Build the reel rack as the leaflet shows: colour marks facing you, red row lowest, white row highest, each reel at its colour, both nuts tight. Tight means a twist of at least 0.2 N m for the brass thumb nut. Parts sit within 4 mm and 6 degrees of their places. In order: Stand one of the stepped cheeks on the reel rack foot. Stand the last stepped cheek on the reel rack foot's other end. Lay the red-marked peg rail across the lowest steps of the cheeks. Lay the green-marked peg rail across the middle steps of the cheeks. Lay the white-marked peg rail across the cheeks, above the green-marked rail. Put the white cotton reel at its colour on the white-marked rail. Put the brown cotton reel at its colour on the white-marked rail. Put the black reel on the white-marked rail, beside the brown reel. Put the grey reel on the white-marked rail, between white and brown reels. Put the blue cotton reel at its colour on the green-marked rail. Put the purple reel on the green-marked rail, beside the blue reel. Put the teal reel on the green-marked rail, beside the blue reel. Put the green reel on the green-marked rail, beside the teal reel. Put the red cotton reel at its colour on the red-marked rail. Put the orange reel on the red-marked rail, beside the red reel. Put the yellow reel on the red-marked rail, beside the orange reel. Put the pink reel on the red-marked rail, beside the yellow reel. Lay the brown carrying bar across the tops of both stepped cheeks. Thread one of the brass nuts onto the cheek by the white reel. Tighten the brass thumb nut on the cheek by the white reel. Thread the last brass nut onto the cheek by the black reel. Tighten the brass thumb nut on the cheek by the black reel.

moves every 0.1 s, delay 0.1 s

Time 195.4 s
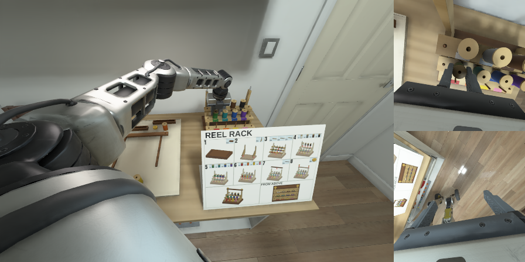C544 R618576246500600500578500437110e619528174 L525609399497597526599500510028e474538338 E540543

hold
hold
L500502500500500500511
hold
hold
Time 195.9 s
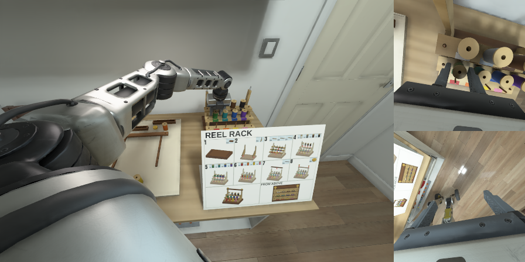C544 R618576246500600500578500437110e619528174 L525610399497597526599500510039e474538338 E540543

hold
L500492500
L500479500
L497466501
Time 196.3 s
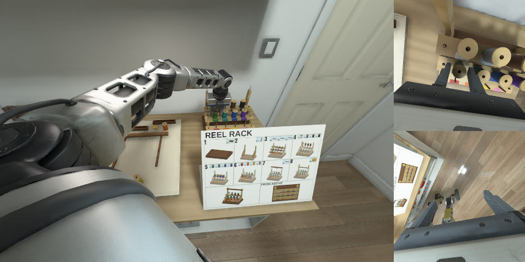C544 R618576246500600500578500437110e619528174 L525607399497597526599500510039e474538338 E540543

L494457501
L482464502500500501506
L466482503501500501500
L453499505502500500500e454492501
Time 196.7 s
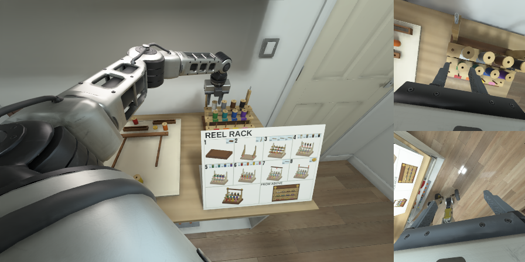C544 R618576246500600500578500437110e618528174 L519592399497596527600500510045e468530339 E540543

L448507506502500500500
L448511506501500500500
L448512506502500500500
L447512506
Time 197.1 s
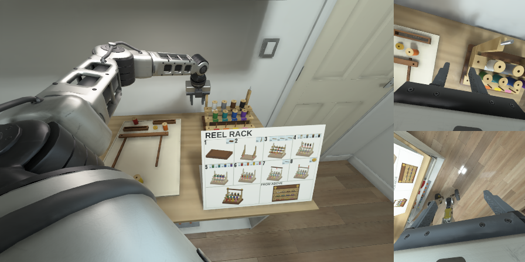C544 R618576246500600500578500437110e619528174 L497595402497596529599500510045e448529338 E540543

L447513506502500500500
L447513506502500500500
L447512505502500501500
L447511506502500501500
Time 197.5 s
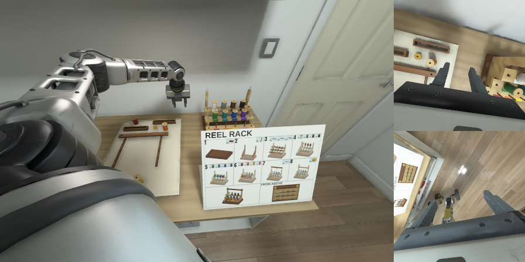C544 R618576246500600500578500437110e619528174 L473601404497594533599500510045e431532333 E540543

L447512506502500500500
L447512506502500500500
L447512506502500500500
L448512506502500500500
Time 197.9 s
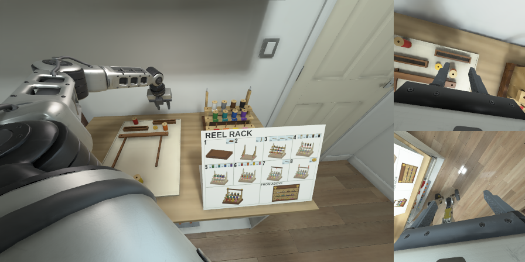C544 R618576246500600500578500437110e619528174 L450606406497593535600500510045e419534327 E540543

L447512506502500500500
L447512506502500500500
L447512506503500501500
L448512506
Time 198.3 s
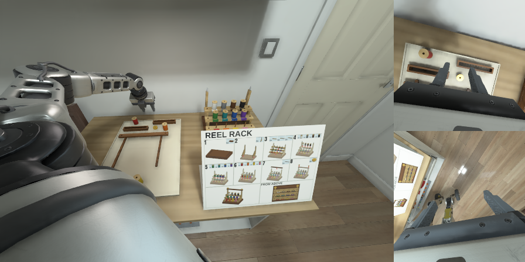C544 R618576246500600500578500437110e619528174 L424612408496592539600500509045e412536321 E540543

L449511505502500500500
L455511505502500500500
L463512504
L477512503501500501500
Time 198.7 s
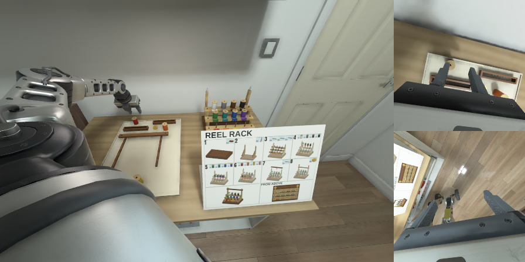C544 R618576246500600500578500437110e619528174 L404617410496591541600500510045e413539321 E540543

L490511501e506503504
L497509500e506501504
hold
hold
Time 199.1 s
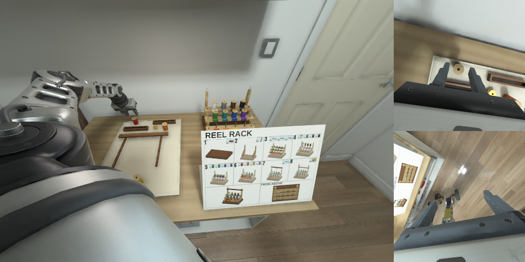C544 R618576246500600500578500437110e619528174 L401621410496591542600500510045e415540323 E540543

hold
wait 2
L501509500
L501518500500500499500
L501521500
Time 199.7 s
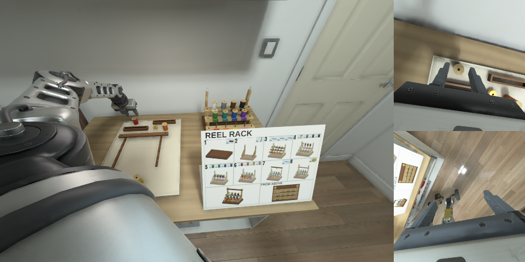C544 R618576246500600500578500437110e619528174 L401622410496591542600500510045e415541324 E540543

L500519500
L500513500
L500508500
L500504500
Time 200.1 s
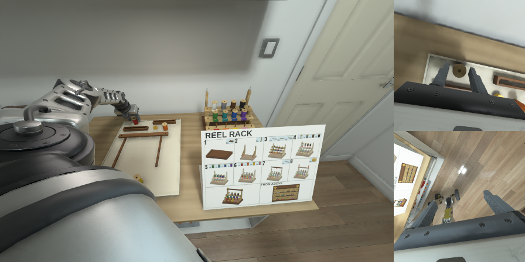C544 R618576246500600500578500437110e619528174 L402630410496591542600500510045e420546326 E540543

hold
hold
L500499500500500500460
L500499500500500500460
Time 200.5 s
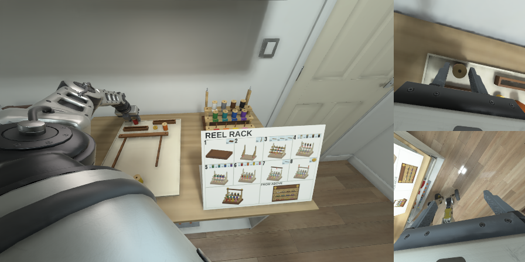C544 R618576246500600500578500437110e619528174 L402631410496591542600500510045e420547326 E540543

L500500500500500500466
hold
hold
hold
L500487500
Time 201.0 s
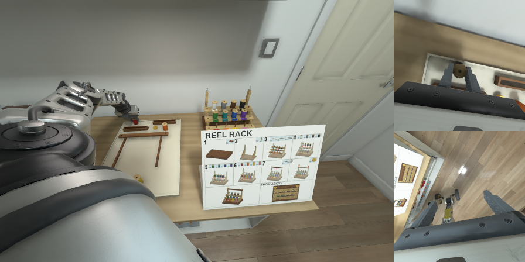C544 R618576246500600500578500437110e619528174 L402631410496591542600500510028e420547326 E540543

L502474499
L513472497
L527478494
L539484493
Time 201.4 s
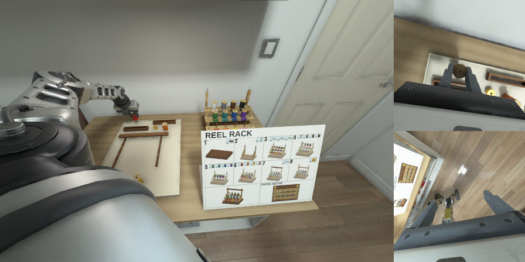C544 R618576246500600500578500437110e619528174 L408620409496591542600500510027e413538322 E540543

L546488491
L550490490
L551491490
L553491490
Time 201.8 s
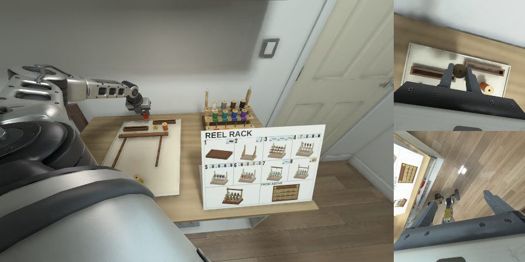C544 R618576246500600500578500437110e619528174 L426616406496591542600500510027e410536320 E540543

L553491490
L553490490e511496510
L552490489e514495513
L552491489e518497514
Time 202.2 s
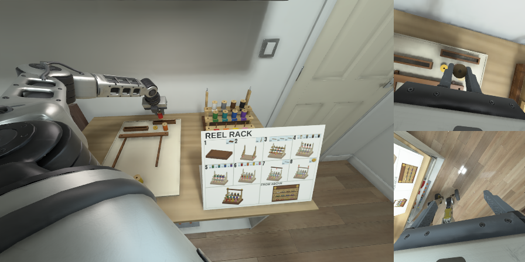C544 R618577246500600500578500437110e619528174 L452612401496591542600500510027e415535324 E540543

L552491489e520498514
L552491490e524497516
L552490490e527496515
L552491489e530495515
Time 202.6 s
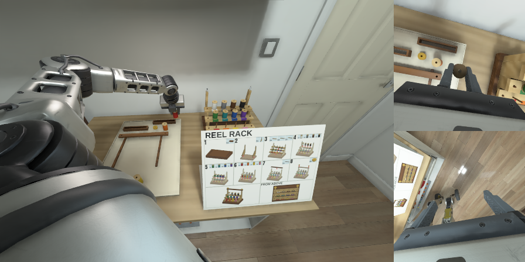C544 R618576246500600500578500437110e619528174 L472608398496591542600500510027e422533329 E540543

L553490489
L552490490
L552491490
L552491489
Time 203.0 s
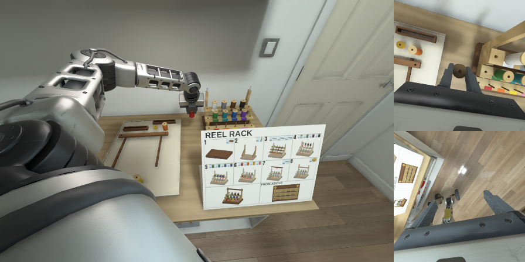C544 R618576246500600500578500437110e619528174 L495603393496591542600500510027e436531335 E540543

L552490489
L551492490e544496506
L548495491e543495503
L535506493
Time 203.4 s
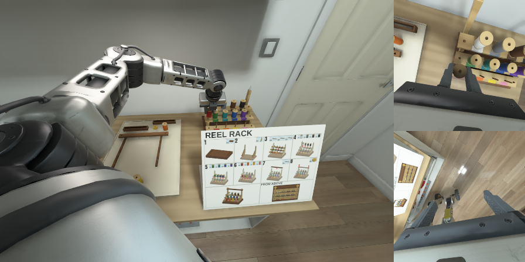C544 R618576246500600500578500437110e619528174 L518600389496591542600500510027e454531339 E540543

L521516495
L510518498
L503513500
L500506500
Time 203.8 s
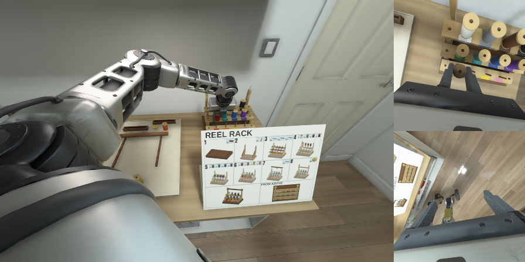C544 R618576246500600500578500437110e619528174 L526606388496591542600500510027e465533339 E540543

hold
L500500500
hold
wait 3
L500505500
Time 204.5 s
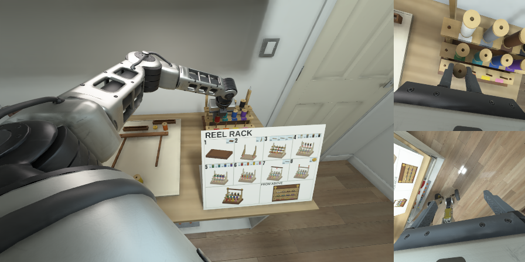C544 R618576246500600500578500437110e619528174 L526606388496591542600499510027e465533339 E540543

L500510499
L500512499
L500512500
L500515501
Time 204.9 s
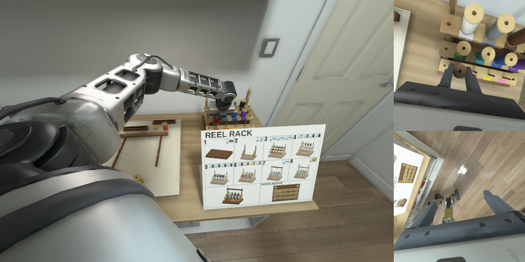C544 R618576246500600500578500437110e619528174 L526610387496591542600500510027e465535339 E540543

L500517500500500501500
L500516500
L500511500
L500506500
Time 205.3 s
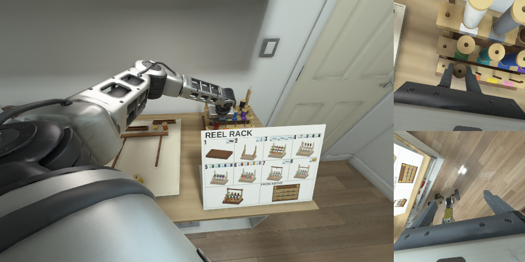C544 R618576246500600500578500437110e619528174 L526616387496591542600500510027e467539339 E540543

L500502500
hold
hold
L500501500499500500512
hold
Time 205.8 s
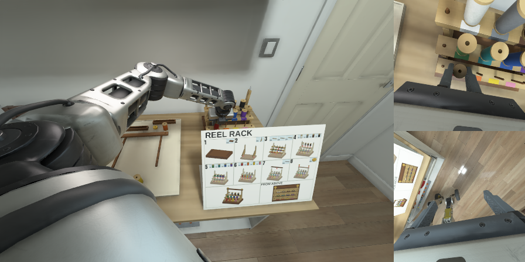C544 R618576246500600500578500437110e619528174 L526618388496591542600500510027e468540339 E540543

hold
L500500500
L500492500
L500479500
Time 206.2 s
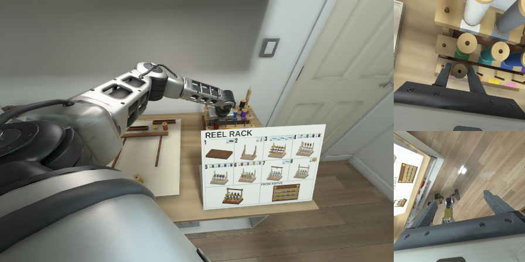C544 R618576246500600500578500437110e619528174 L526618387496591541600500510039e468540339 E540543

L497466501e491481502
Re500500500 L494458501e486476502
L482465502499500500506
L467483504498500500500
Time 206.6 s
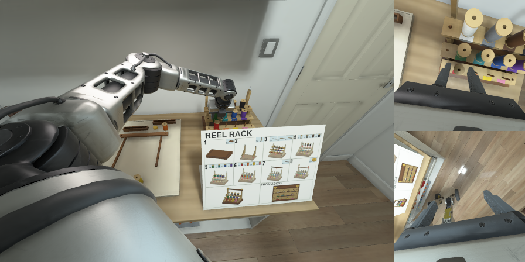C544 R618576246500600500578500437110e619528174 L525605388496591541600500510039e464533339 E540543

L455500507497500500500
L450509508496500500500
L449513508496500500500
Re500501500 L449514507497500500500e463502492
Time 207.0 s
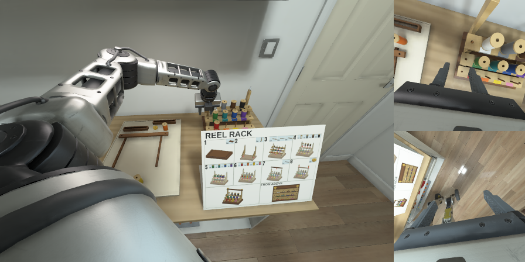C544 R618576246500600500578500437110e619528174 L508602390496593538600500509045e447532338 E540543

L448514507497500500500
L448513508496500499500
L448514508496500500500
L448514507497500500500
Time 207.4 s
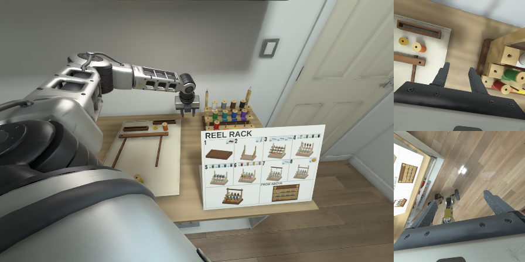C544 R618576246500600500578500437110e619529174 L485608393497594533600500509045e432533333 E540543

L449513507497500500500
L450512507497499500500
L456513507497499500500
L465514505498500500500
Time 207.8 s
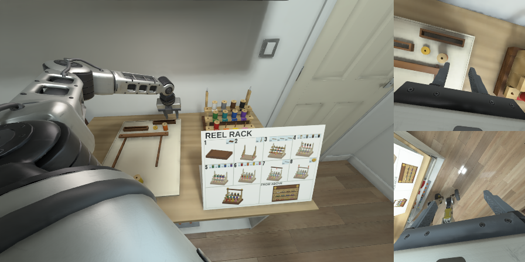C544 R618576246500600500578500437110e619529174 L462614395497596528600500510045e421535328 E540543

L478513503499500500500
L489511501499500500500
L497508501
L500504500
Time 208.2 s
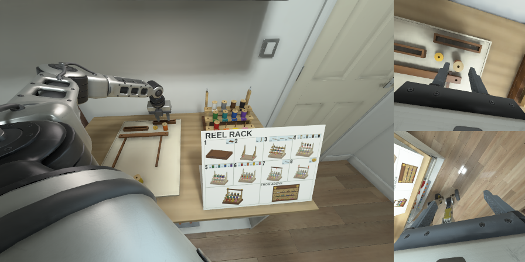C544 R618576246500600500578500437110e619529174 L451620397498597526600500510045e419537326 E540543

hold
hold
hold
hold
L501509500
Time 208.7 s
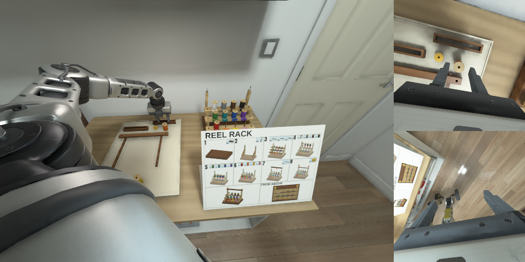C544 R618576246500600500578500437110e619529174 L451621397498597525600500510045e419537327 E540543

L501518500
L500521500e509504506
L500519500e508502504
L501513501
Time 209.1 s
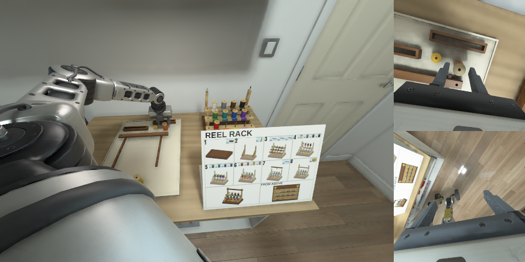C544 R618576246500600500578500437110e619528174 L451627397497597525600500510045e422538328 E540543

L500508500
L500503500
hold
L500500500500500500460
L500500500500500500460
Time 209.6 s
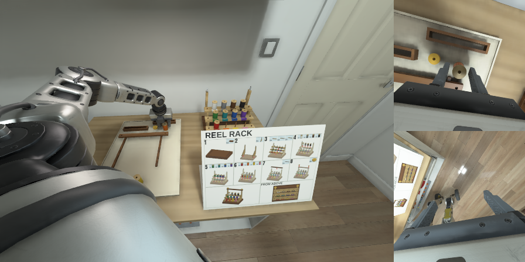C544 R618576246500600500578500437110e619529174 L452631397498597526600500510045e424539329 E540543

L500501500500500500460
L500500500500500500490
L500500500500500500490
L500500500500500500490
hold
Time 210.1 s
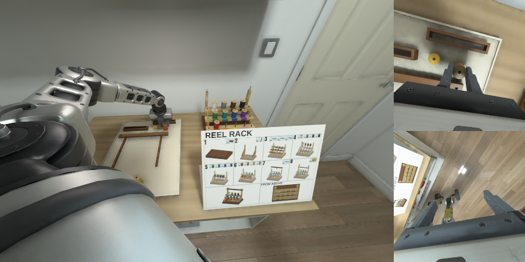C544 R618576246500600500578500437110e619529174 L452631397498597526600500510028e424539329 E540543

hold
L502490500
L505480499
L515479498
L526483497
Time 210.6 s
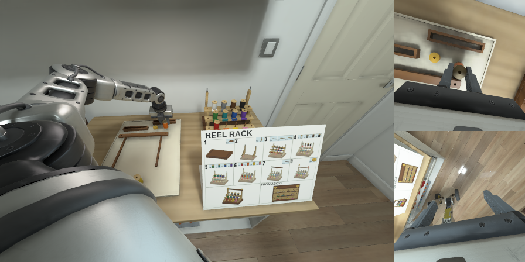C544 R618576246500600500578500437110e619529174 L453625397498597526600500510028e422538328 E540543

L537482497
L544479495
L547478494
L547477495e523492511
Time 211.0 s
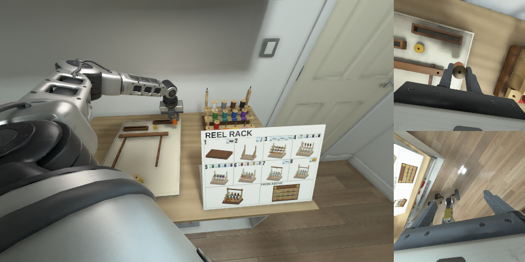C544 R618576246500600500578500437110e619529174 L470617395498597526600500510028e426536331 E540543

L547478495e526491512
L548478495e528492510
L547478494e530491509
L547477495
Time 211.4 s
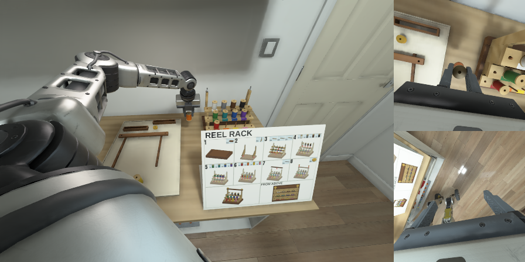C544 R618576246500600500578500437110e619529174 L491607393498597526600500510028e437533335 E540543

L547478495
L548478495
L547478494
L547479494
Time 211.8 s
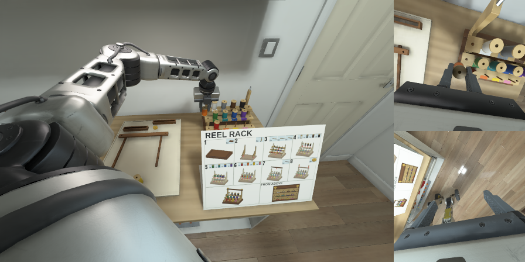C544 R618576246500600500578500437110e619529174 L512597391498597526600500510028e452529339 E540543

L548483495
L548490495
L542508495e543505494
L533526496e537514493
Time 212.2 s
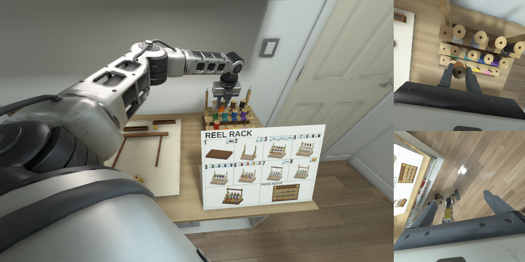C544 R618576246500600500578500437110e619529174 L533592389498597525600500510028e470528339 E540543

L519532499e523516494
L507530500
L501521500
L500513500
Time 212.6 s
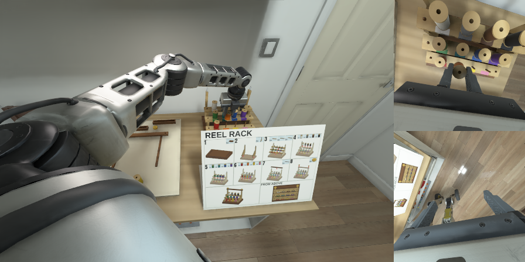C544 R618576246500600500578500437110e619529174 L540604388497597525600500510028e482534336 E540543

L501506500
hold
hold
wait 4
L499504500
